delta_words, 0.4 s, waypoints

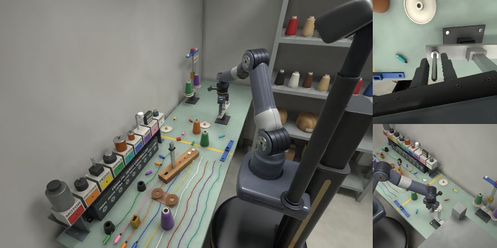R 213 698 1169, 0 100 -1, 19 1 98, 26. Base. Camera 830, -1 57 82, 100 2 0

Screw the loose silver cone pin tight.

R down 26 tipaway 1 ccw 51 B500499500
